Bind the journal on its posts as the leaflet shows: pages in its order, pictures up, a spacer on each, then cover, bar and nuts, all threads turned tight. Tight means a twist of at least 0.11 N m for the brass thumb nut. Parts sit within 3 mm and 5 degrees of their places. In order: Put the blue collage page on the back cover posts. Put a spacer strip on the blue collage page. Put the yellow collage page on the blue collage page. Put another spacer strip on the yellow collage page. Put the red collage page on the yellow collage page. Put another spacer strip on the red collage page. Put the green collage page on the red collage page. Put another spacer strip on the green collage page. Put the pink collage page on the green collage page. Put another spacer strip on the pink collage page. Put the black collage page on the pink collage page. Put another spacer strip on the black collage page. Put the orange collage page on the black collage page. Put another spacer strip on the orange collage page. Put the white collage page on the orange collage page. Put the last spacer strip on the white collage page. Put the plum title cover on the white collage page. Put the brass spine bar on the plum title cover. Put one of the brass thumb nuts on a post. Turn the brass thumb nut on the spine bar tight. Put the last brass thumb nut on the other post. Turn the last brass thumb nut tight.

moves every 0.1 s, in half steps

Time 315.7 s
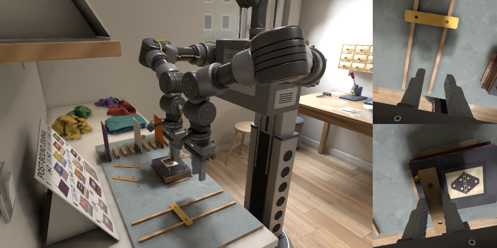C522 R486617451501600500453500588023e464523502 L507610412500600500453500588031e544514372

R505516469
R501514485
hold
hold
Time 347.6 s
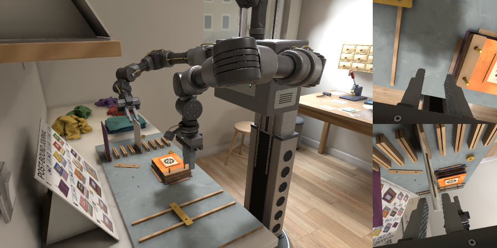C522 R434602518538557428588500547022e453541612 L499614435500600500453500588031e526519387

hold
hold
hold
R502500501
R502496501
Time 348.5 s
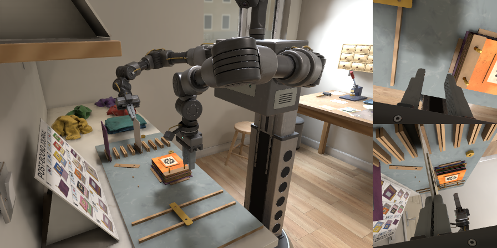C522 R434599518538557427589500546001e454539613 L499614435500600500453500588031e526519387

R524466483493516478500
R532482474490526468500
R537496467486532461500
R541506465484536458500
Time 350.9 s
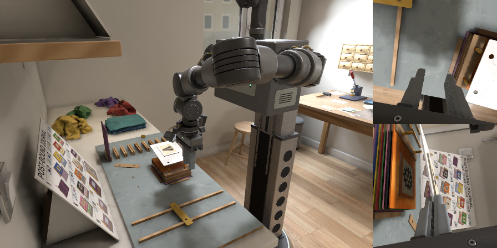C522 R480613481454508412506401488001e492609601 L499614435500600500453500588031e525519387

hold
hold
hold
R501502498
R501504498
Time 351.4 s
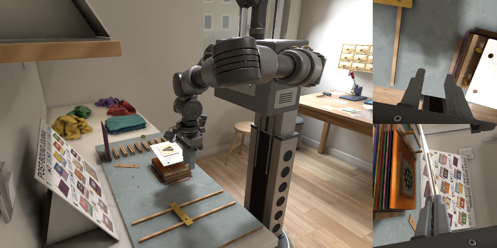C522 R480613481454508412506401488001e492609601 L499614435500600500453500588031e525519387

R502506496
R505508496
R505508496
R503510495e499502493
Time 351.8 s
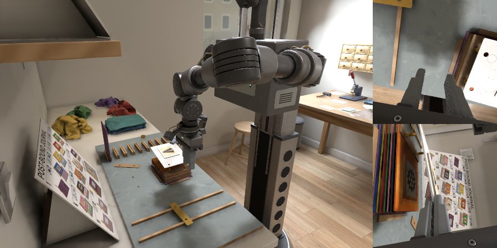C522 R480615480454508412506401488001e493609600 L499614435500600500453500588031e525519387

R503510495e497502492
R502510496498502499500
R501510498
R501510498500500500500
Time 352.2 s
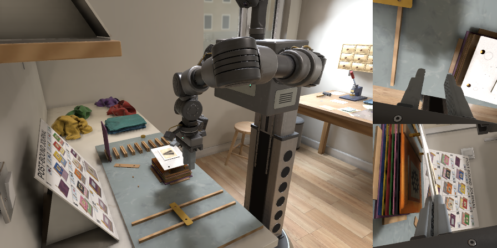C522 R481617479453507412506401488001e493610599 L499614435500600500453500588031e525519387

R501510498
R502510501
R502510501
R500510500
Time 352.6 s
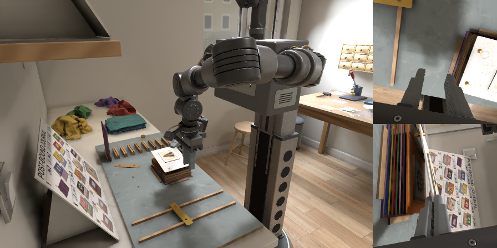C522 R481619479453508412506401488001e493610599 L499614435500600500453500588031e525519387

R500510500
R500512500
R500510500
R500508500
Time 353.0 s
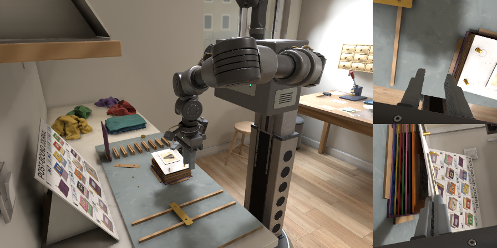C522 R481621479453508412506401488001e494610599 L499614435500600500453500588031e525519387

hold
hold
R500500500
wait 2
R500500500500500500513
hold
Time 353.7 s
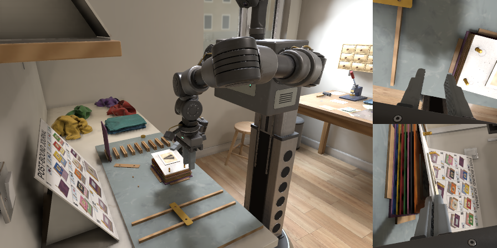C522 R481622479453508412506401488001e494611599 L499614435500600500453500588031e525519387

hold
hold
R501500503 L502500496
R501498507 L506496485
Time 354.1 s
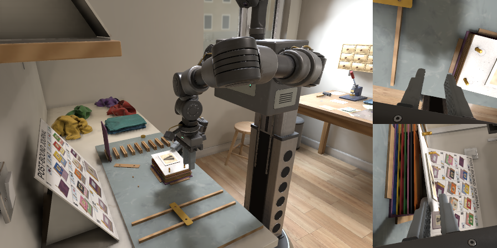C522 R481622479453508412506401488014e494610599 L499614435500600500453500588031e526519387

R501496516 L511494465
R500492527 L519488442e543484461
R498484530501496503500 L525486425e557482451
R498472521502490510500 L527484422e562486451
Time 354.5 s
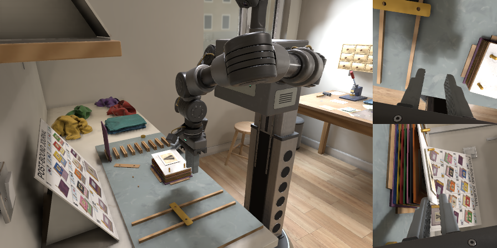C522 R481620484454508411507401488014e493608603 L502612424500600500453500588031e533517380

R498464508506482519500 L524486427e560492454
R501466494510470528500 L518490444e546492468
R502470488513462536500 L511496465
R500474487515458540500 L506498485
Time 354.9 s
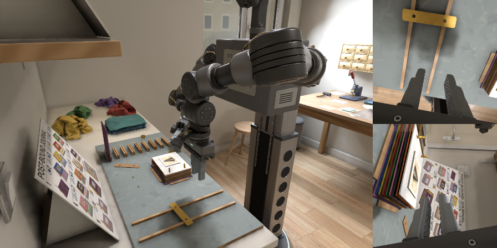C522 R481613483470507405527405485014e483598608 L506610413499600500453500588031e543515372

R500478487516456542500
R497482485516456542500
R494488486515454540500
R492492485515454540500e434426484
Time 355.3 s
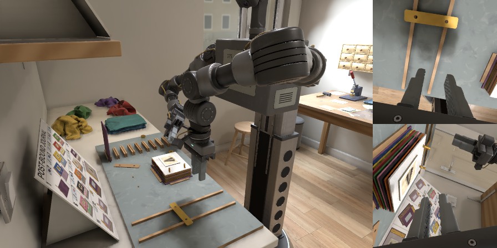C522 R480610481497512401557419488014e469584608 L506610412500600500453500588031e544515372

R489494486516454542500e436426476
R487496486516456542500
R484500487517456541500
R486504488515454540500
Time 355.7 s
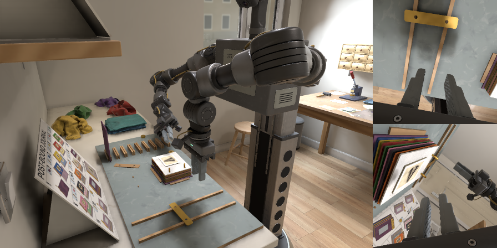C522 R477609478521526406580440501014e457570603 L506610412500600500453500588031e544515372

R483506489515454540500
R480508490515456540500
R478508491515456540500
R477510492516456538500
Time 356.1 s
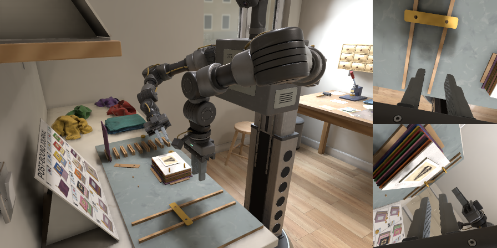C522 R474610476538541417589460520014e449560592 L506610412500600500453500588031e544515372

R475512492518456539500e462432422
R471512492518456539500
R469514491517454541500
R466514491516454538500
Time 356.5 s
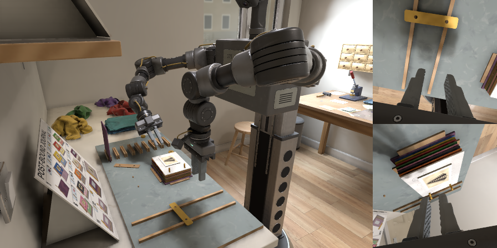C522 R468613474547564440586482548014e442547576 L506610412500600500453500588031e544515372

R463514492518454539500
R461514493518456539500
R461516493518456539500
R458516494518456539500
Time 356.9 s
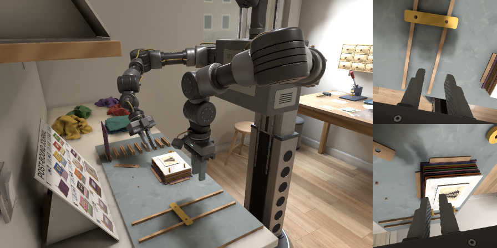C522 R460616473543582463569496572014e441534556 L506610412500600500453500588031e544515372

R454514492518454539500
R452514493518454539500
R452516493518454539500e533448398
R454518494520456540500e537456402
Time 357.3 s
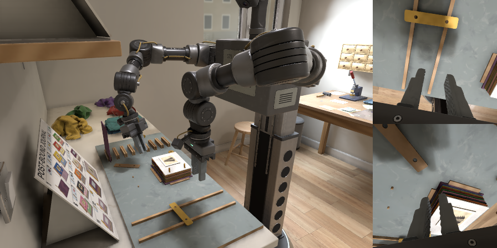C522 R450619472528595486543501590014e445524536 L506610412500600500453500588031e544515372

R456520493518458539500
R463524497517460536500e533492427 L500498500
R473528500514468530500e521514450
R484524501509478518500e514516469
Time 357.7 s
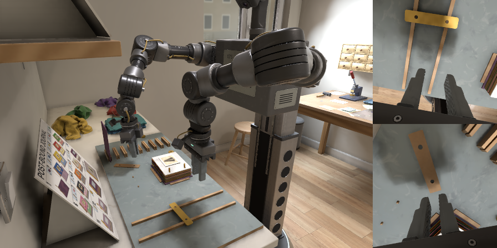C522 R443623471505600503517496599014e452521521 L506610412500600500453500588031e544515372

R492518503504488509500
R498510504502496505500
R500502500
hold
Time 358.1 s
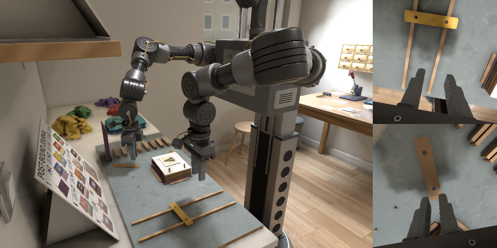C522 R442626471500600505512495599014e453522519 L506610412500600500453500588031e544515372

hold
R500500500500500500522
hold
hold
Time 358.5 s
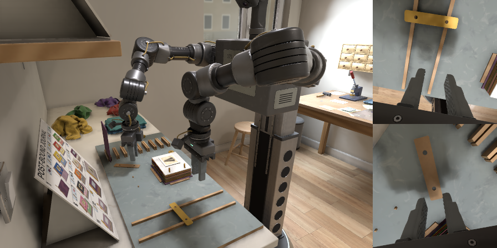C522 R442626471500600505512495599025e453523519 L506610412500600500453500588031e544515372

hold
hold
R502506501498500499500
R502516501496500500500
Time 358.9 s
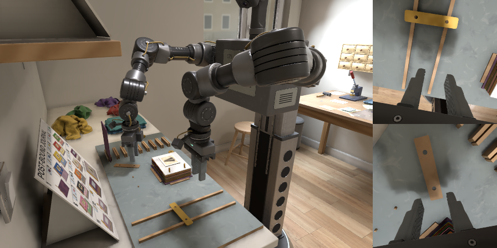C522 R442626471501600505512495599036e453523519 L506610412500600500453500588031e544515372

R501530503493500501500
R499538502493500501500
R502538501
R500534500497500501500e494540508
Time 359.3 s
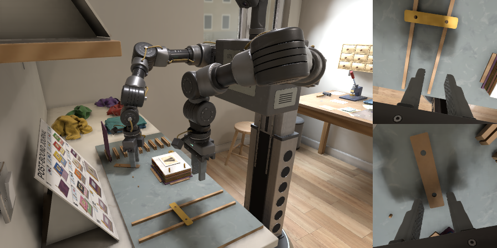C522 R442634471500600501512499599036e451528521 L506610412500600500453500588031e544515372

R500524500
R500514500
R500506500
hold
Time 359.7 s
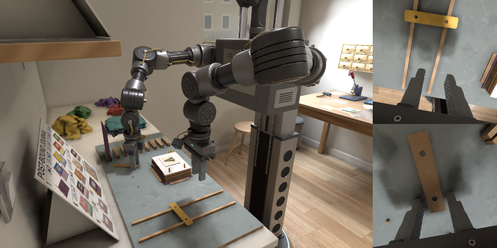C522 R442636471500600500512500599036e451532522 L506610412500600500453500588031e544515372

hold
R502502501500500500464
hold
hold
hold
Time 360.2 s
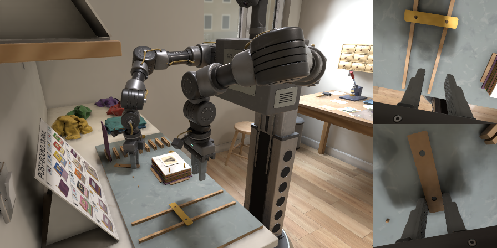C522 R442636471500600500512500599023e450532522 L506610412500600500453500588031e544515372

hold
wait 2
R500496500
R500486500
R508466497500496500500
